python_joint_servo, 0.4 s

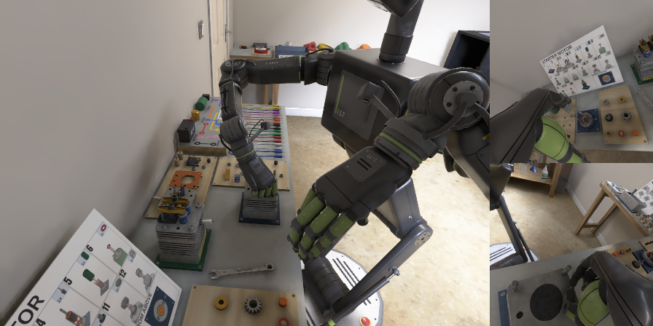R joints 83 30 -101 104 110 -58 -42, 340 -22 91, -14 -14 -98, -33 94 -9, 0, tips 17 36 106, 19 54 108, 6 45 63, -10 43 56, -22 42 50. L joints 54 71 -15 123 76 -102 37, 405 345 339, 0 0 -100, -100 0 0, 96, tips 15 12 123, 21 -106 124, 4 -106 125, -13 -107 122, -28 -104 102. Torso joints 447. Base. Camera 629 574 652, -29 -77 -56, -94 34 2
right.servo_j([1.446, 0.523, -1.763, 1.809, 1.911, -1.005, -0.733])
right.gripper.move(0.000)
right.move_thumb(0.017, 0.036, 0.106)
right.move_index(0.019, 0.054, 0.108)
right.move_middle(0.006, 0.045, 0.063)
right.move_ring(-0.010, 0.043, 0.056)
right.move_little(-0.022, 0.042, 0.050)
left.servo_j([0.937, 1.237, -0.269, 2.155, 1.322, -1.775, 0.653])
left.gripper.move(0.096)
left.move_thumb(0.015, 0.012, 0.123)
left.move_index(0.021, -0.106, 0.124)
left.move_middle(0.004, -0.106, 0.125)
left.move_ring(-0.013, -0.107, 0.122)
left.move_little(-0.028, -0.104, 0.102)
torso.move(0.447)
base.move(0.000, 0.000, 0.000)

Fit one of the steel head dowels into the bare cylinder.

right.servo_j([1.450, 0.522, -1.760, 1.811, 1.914, -1.009, -0.729])
right.gripper.move(0.001)
right.move_thumb(0.018, 0.040, 0.104)
right.move_index(0.020, 0.050, 0.106)
base.move(0.000, 0.000, 0.001)
